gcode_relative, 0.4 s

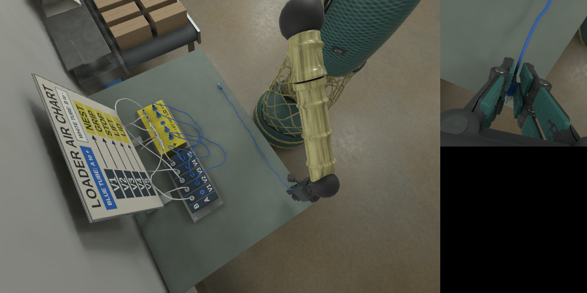R 841 82 894, 0 -5 -100, -93 37 -2, 12. Base. Camera 1116 -165 1809, -32 -12 -94, -45 89 4

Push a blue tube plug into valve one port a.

G91 G1 X24.7 Y-52.3 Z51.1 A-11.8 B2.0 C19.8 S0.1
